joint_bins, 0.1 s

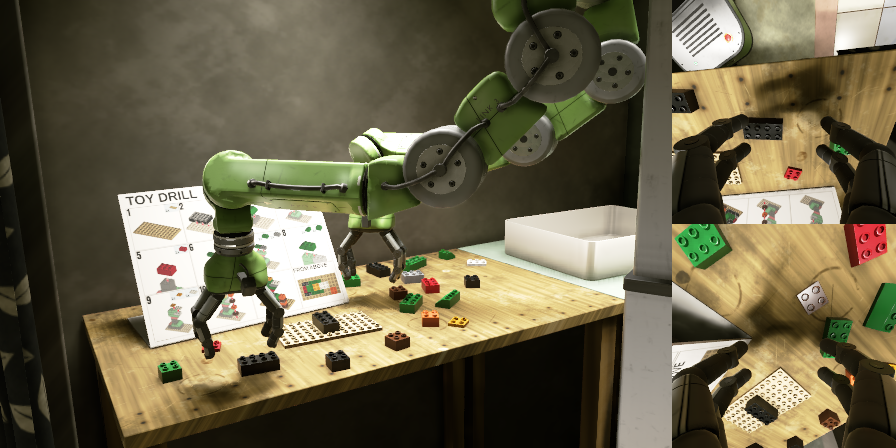R joints -11 -12 52 52 147 112 -45, 475 -100 71, -2 6 -100, -94 -34 -1, 80, tips 18 -48 146, 18 48 146, -18 48 146, -18 -48 146. L joints 19 -23 56 60 152 106 6, 449 299 68, 11 -7 -99, 52 85 0, 80, tips 18 48 147, 18 -47 146, -18 -47 146, -18 48 146. Torso joints 833. Base. Camera -233 901 427, 61 -77 -20, -79 -62 -4

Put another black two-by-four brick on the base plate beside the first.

136 130 126 128 130 127 135 161 128 128 128 128 128 128 128 128 128 128 128 128 128 128 128 128 128 128 128 162 128 128 128 128 128 128 128 128 128 128 128 128 128 128 128 128
